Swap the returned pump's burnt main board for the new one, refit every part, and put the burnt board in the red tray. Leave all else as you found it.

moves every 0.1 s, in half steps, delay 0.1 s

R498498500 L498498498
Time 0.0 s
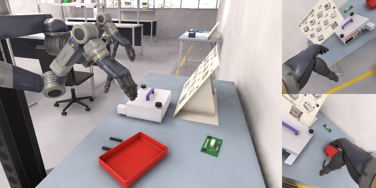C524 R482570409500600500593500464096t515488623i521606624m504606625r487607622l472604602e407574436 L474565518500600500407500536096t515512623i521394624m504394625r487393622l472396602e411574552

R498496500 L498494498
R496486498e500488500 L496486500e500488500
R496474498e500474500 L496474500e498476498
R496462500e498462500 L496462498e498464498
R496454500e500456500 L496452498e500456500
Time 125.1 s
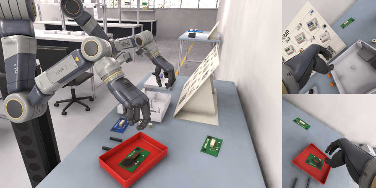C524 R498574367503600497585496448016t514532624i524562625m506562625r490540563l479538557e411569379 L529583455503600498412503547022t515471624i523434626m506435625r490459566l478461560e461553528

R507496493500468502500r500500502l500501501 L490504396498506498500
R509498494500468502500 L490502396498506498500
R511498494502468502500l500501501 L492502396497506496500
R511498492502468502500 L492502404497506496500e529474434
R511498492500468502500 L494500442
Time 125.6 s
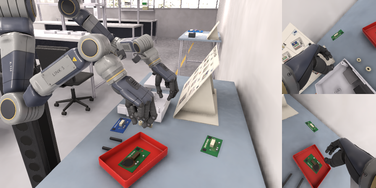C524 R501573365501600500597499475016t515532625i524562625m506562625r490540566l478539559e412566372 L527584426504600498415505552022t515472624i523434626m506435625r490460566l478461560e470548510

R509498494500470502500 L497498482
R504498499500480500500
L497498507500500500500
hold
R498498502
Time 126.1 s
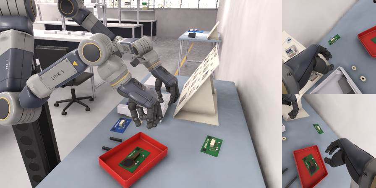C524 R503573364500600500600500493016t515532625i524562625m506562625r490540566l478539559e413565369 L526584421504600497415505552022t515471624i523434626m506435625r490460566l478461560e471547508

hold
hold
R499500504 L501498504
R497500507 L501498506
R497498507
R499498504
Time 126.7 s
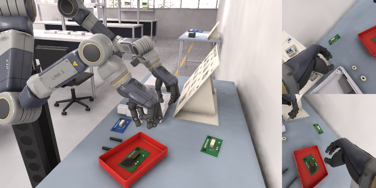C524 R503573364500600500600500493016t515532625i524562625m506562625r490540566l478539559e413565369 L527584421504600497415505552022t515471624i523434626m506435625r490459566l478461560e471547508

hold
hold
B502497500
B506487500
B513474500
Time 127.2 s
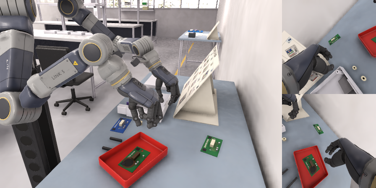C524 R504573363500600499600500493016t515532625i524562625m506562625r490540566l478539559e414565367 L527584420504600497415505552022t515472624i523434626m506435625r490460566l478461560e472547506

B519462500
B524453500
B526449500
B526449501
B523454501
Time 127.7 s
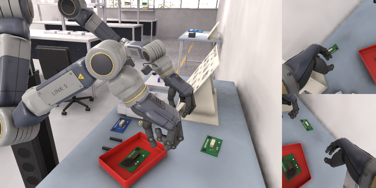C524 R516574336500600500600500493016t515532625i524562625m506562625r490540566l478539559e425565342 L539585393504600498415505552022t515471624i523434626m506435625r490459566l478461560e482547481

R493494509500500500500 L493496509 B519462500
B513474500
B506487500
hold
hold
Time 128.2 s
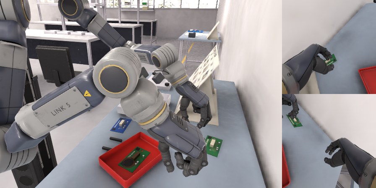C524 R520573324500600501600500493016t515532625i524562625m506562625r490540566l478539559e430565329 L544584381504600498415505552022t515471624i523434626m506435625r490460566l478461560e487547469

hold
hold
hold
hold
hold
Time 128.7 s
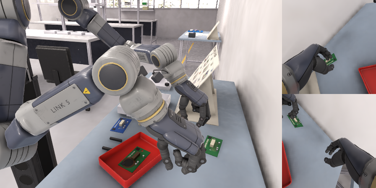C524 R520574324500600500600500493016t515532625i524562625m506562625r490540566l478539559e430565329 L544585381504600498415505552022t515471624i523434626m506435625r490460566l478461560e487547468

hold
hold
L540498509
L584500514
L600504517
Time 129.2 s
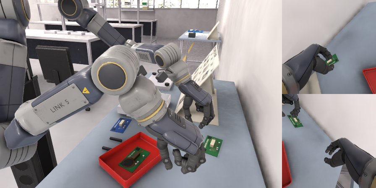C524 R520573325500600500600500493016t515532625i524562625m506562625r490540566l478539559e430565329 L552584383504600498415505552022t515472624i523434626m506435625r490460566l478461560e490544467

L591516519
L559544514
L526568508
L505554503
L500522502
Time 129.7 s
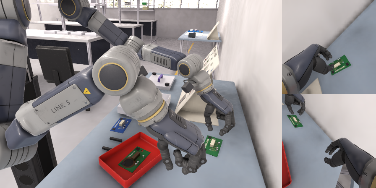C524 R520573325500600500600500493016t515532625i524562625m506562625r490540566l478539559e430565329 L566596385504600498415504552022t515471624i523434626m506435625r490460566l478461560e491541461

L498504502
hold
hold
hold
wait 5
L494514503
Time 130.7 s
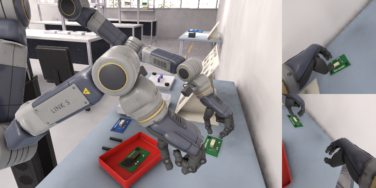C524 R520573325500600500600500493016t515532625i524562625m506562625r490540566l478539559e430565329 L567597385504600497415505552022t515471624i523434626m506435625r490460566l478461560e491541461

L491530506e496506501
L493538505500498498500e495506497
L496538503t500496500i500506500m500504500
L496530501t500495500i500507500m500505500
L496516501t500495500i500507499m500505500
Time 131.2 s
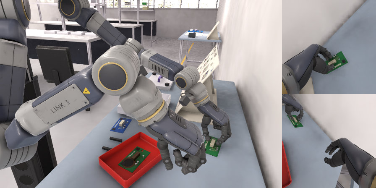C524 R520573325500600500600500493016t515532625i524562625m506562625r490540566l478539559e430565329 L566606386505600498414505552016t515469624i524438626m506438625r490460566l478461560e489543459

Lt500496500i500507499m500505500
Lt499496500i500506500m500505500
L499500504t499500500i500501500m500505500
Lt500498499i500502499m500501499
Lt500493498i499503498m500502498l500500499
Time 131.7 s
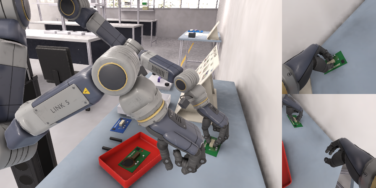C524 R520573325500600500600500493016t515532625i524562625m506562625r490540566l478539559e430565329 L566607386505600497415506552010t515467625i524443626m507443626r490460566l478461560e489543459

Lt501489497i499506498m499503498r500500497l501500497
Lt501487496i499506498m499505498
Lr500500497
L498494502i499507498r500500497l501500497
L498470502
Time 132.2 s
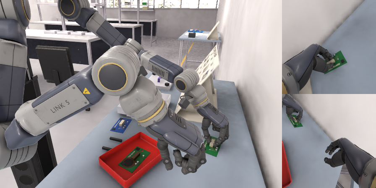C524 R520573325500600500600500493016t515532625i524562625m506562625r490540566l478539559e430565329 L566607386505600498414505552008t515465624i524443626m506442625r490460562l479461557e489543459

L498442502r500500497
L498428500r500500497l500500498
L496428503
L496428501r500499497l500500498
L496428503e518476511
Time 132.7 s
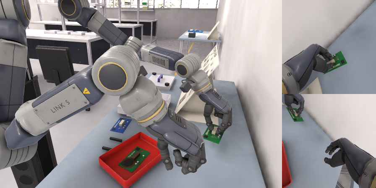C524 R520573325500600500600500493016t515532625i524562625m506562625r490540566l478539559e430565329 L566589386505600497414506551008t515465624i524444626m506442625r491460558l479461553e492541463

L491418506
L480412514r499499499l500499499
L451440533
L423474550
L410494558r500499499l500499499e463544567
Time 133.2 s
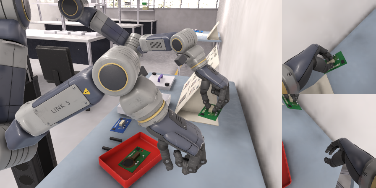C524 R520573324500600500600500493016t515532625i524562625m506562625r490540566l478539559e430565329 L556573392506600497414506551008t515465624i524444626m506442625r490458557l479460552e491542473

L409500560
L411502560
L413502560
L418502569
L430502579e430536555
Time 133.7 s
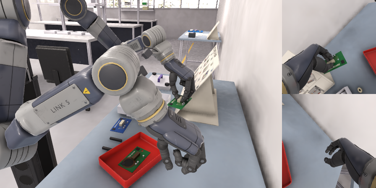C524 R520573325500600500600500493016t515532625i524562625m506562625r490540566l478539559e430565329 L533572409506600497414507551008t515465624i524444626m506442625r490458556l478459551e476554489

L448502590500502502500e428530555
L466502599e425526549
L487502604e430518542
L502502605e440508539
L508502604
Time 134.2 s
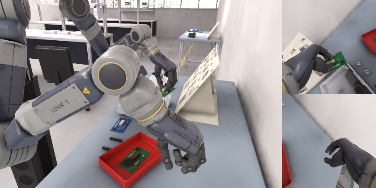C524 R520573325500600500600500493016t515532625i524562625m506562625r490540566l478539559e430565329 L526573435505600497415506552008t515465624i524444626m506442625r490458556l478459551e456561502

L510500604
L510500604t502489497i498507497r500499500l500499500
L508500604
L510500606e471488531
L510498606e477484532
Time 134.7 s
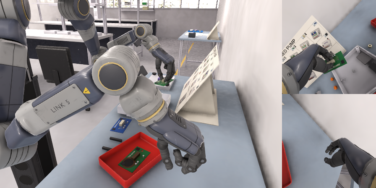C524 R520573325500600500600500493016t515532625i524562625m506562625r490540566l478539559e430565329 L529573463505600497415506552008t515466624i524444625m506443625r490457556l478458551e444560509

L510498606e481484530
L510500604e484482527
L509500602e488480526
L508498596e494480525
L504498560
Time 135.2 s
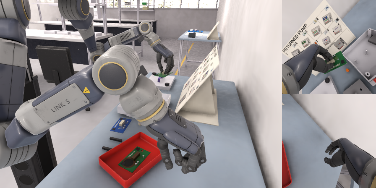C524 R520573325500600500600500493016t515532625i524562625m506562625r490540566l478539559e430565329 L532573491505600497415506552008t515466624i524444625m506443625r490457556l478458551e440556516

hold
L498498500
hold
hold
hold
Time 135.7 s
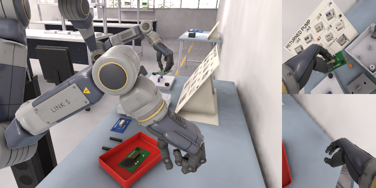C524 R520573325500600500600500493016t515532625i524562625m506562625r490540566l478539559e430565329 L533573494505600497415506552008t515466624i524444625m506443625r490457556l478458551e440555517

L500500498
hold
L498500498
hold
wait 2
B496507500
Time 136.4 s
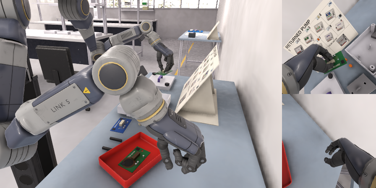C524 R520573325500600500600500493016t515532625i524562625m506562625r490540566l478539559e430565329 L533573493505600497415506552008t515466624i524444625m506443625r490457556l478458551e440555517

B490519500
B483532500
B477542500
B474549500
L497500505 B473551501
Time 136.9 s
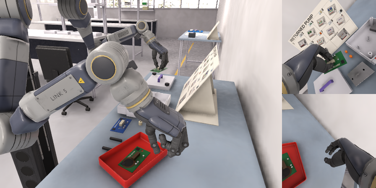C524 R511573344500600500600500493016t515532625i524562625m506562625r490540566l478539559e421565348 L524573512505600497415506552008t515466624i524444625m506443625r490457556l478458551e431555535

B474549501
B477542500
B483533500
B489521500
hold
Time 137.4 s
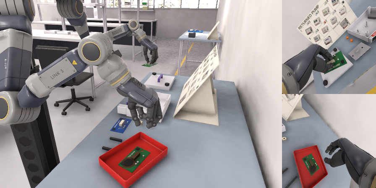C524 R502573366500600500600500493016t515532625i524562625m506562625r490540566l478539559e412565369 L515573534505600497415506552008t515466624i524444625m506443625r490457556l478458551e422555557

hold
hold
hold
hold
hold
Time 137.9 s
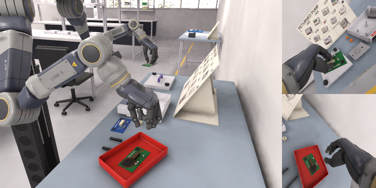C524 R503573364500600500600500493016t515532625i524562625m506562625r490540566l478539559e412565369 L515573533505600497415505552008t515466624i524444625m506443625r490457556l478458551e422555556

hold
hold
hold
hold
L499504456500496500500t503488496
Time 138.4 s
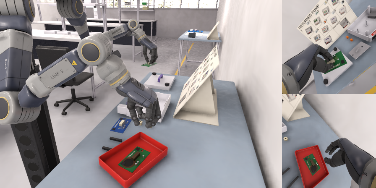C524 R502573365500600500600500493016t515532625i524562625m506562625r490540566l478539559e412565369 L515573533505600497415506552008t515466624i524444625m506443625r490457556l478458551e422555557

L499512413500492500500
L500516394500492500500
L500514394500492500500
L500514394500492498500e521516470
L499514397500490498500e526512471
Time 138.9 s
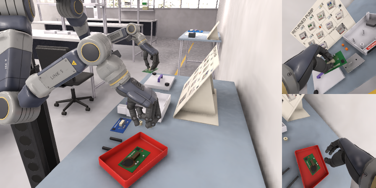C524 R502573365500600500600500493016t515532625i524562625m506562625r490540566l478539559e412565369 L516577507505600497411506545008t516466624i524444625m506443625r490457556l478458551e426561548

L499514399500490500500
L499514397500492500500
L501514396500492500500
L501514398500490500500
L501514398500490498500
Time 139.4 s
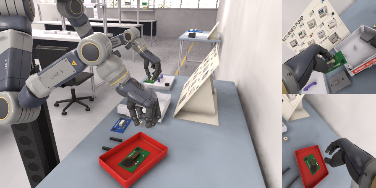C524 R502573365500600500600500493016t515532625i524562625m506562625r490540566l478539559e412565369 L516581479505600498407505537008t516466624i524444625m506443625r490457556l478458551e437563538

L500518403500492498500e549494463
L499536423500494498500e531496468
L499550447500496498500t501488496m500504498
L498538474
L497516492
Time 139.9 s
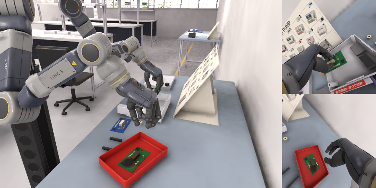C524 R502573365500600500600500493016t515532625i524562625m506562625r490540566l478539559e412565369 L517591461505600499406505533008t515466624i524444625m506443625r490457556l478458551e443563530

L498502500
hold
hold
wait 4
L499500504
hold
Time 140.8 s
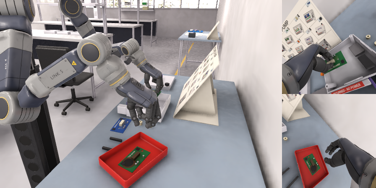C524 R502573365500600500600500493016t515532625i524562625m506562625r490540566l478539559e412565369 L517591461506600499406506533008t515466624i524444625m506442625r490457556l478458551e442563530

hold
L496498501
hold
L498500500500498500500
L498506500500494502500
L498512500500492502500
L498516500500494500500
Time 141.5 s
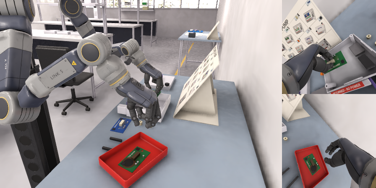C524 R502573365500600500600500493016t515532625i524562625m506562625r490540566l478539559e412565369 L516592461505600499405505530008t515466624i524444625m506442625r490457556l478458551e442564529

L498516500
L496522501
L496530501
L496534501
L496530501
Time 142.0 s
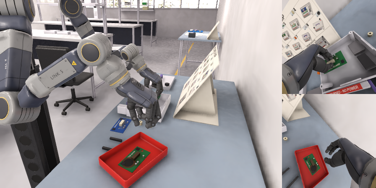C524 R502573365500600500600500493016t515532625i524562625m506562625r490540566l478539559e412565369 L516599460505600499404505528008t515465624i524443625m506442625r490457556l478458551e439566528

L496520503
L496508503
L498504502
L498506502
hold
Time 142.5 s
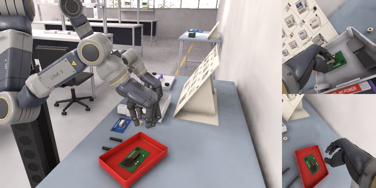C524 R502573365500600500600500493016t515532625i524562625m506562625r490540566l478539559e412565369 L517603460505600499404505528008t515465624i524443625m506442625r490457556l478458551e438566528

hold
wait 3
Rt500496500i500504500m501504501 Lt501494499i499504499m500503499
Lt499500500i500501500m500501500
Lt500501500i500498500m500498500
Lt500503500i500497500m500497500
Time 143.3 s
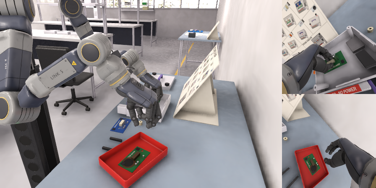C524 R502573365500600500600500493022t515528625i524565625m507566626r490540566l478539559e412565369 L516603460505600499404505528009t515466624i524443626m506442625r490457556l478458551e437566528

hold
Lm500498500
Lt500500499i500499500
Lt500499500
hold
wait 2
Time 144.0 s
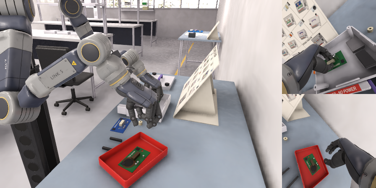C524 R502573365500600500600500493023t515528625i524566625m507566626r490540566l478539559e412565369 L516604461505600499404505528014t515468624i524440626m506438625r490457556l478458551e437566528

hold
R496508525500504500500 L498490500
R497524565500512498500 L498472500e515492508
R496534594499518496500 L498460502t500501500i500498500r500501502l500501501e520490509
R495538604498520498500 L497456505r500500504l501502505e519490507
R495538604498520498500 L499442504r500501504l500501503e525488506
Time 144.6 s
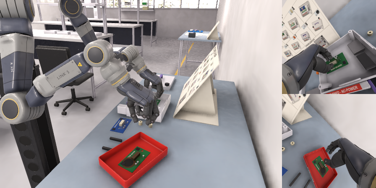C524 R502580382501600500598499481024t515528625i524566625m507566626r490540566l478539559e409570382 L516596461505600499404505528015t515468624i524438626m506438625r490458558l478459553e441565529

R495538602500518498500 L498418502r500502506l501502505e540480507
R495538600499518496500 L504416522r500502505l500500503e535478516
R496540598499518496500 L512438557500502502500r500501504e511484529
R496544596500518498500 L517466586l500500502e486492537
R497550588498518498500 L519488598r500500502e472496539
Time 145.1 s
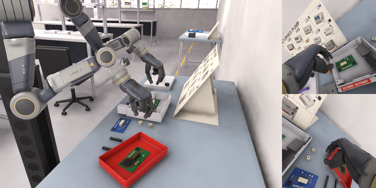C524 R501591409503600499594496465024t515528625i524566625m507566626r490540566l478539559e407573393 L519579472504600499404505529016t515468624i524438626m506438625r490459564l478460558e445561535

R496540561500512498500 L521496600500502502500
R496518527 L521500600l501500501
R497504505 L521498600500502502500
R498500498500500500500 L521498600
L521498600500500502500l500501501e490484534
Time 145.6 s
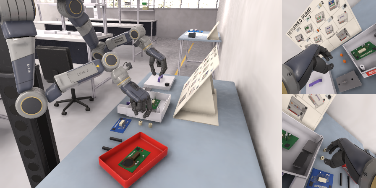C524 R501597417504600498591495460024t515528625i524566625m507566626r490540566l478539559e409573393 L525579499503600499405503531016t515468624i524438626m506438625r490460566l479460559e437560544

L521500600501500504500e494480536
L521500602e496480533
L521500600502502502500
L519498600
L519498598500502502500
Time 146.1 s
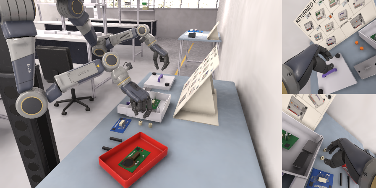C524 R501597417504600498591495460024t515528625i524566625m507566626r490540566l478539559e409573393 L531579527500600500405500532016t515468624i524438626m506438625r490460566l479461560e436555553

L515498577
L506498537
hold
hold
hold
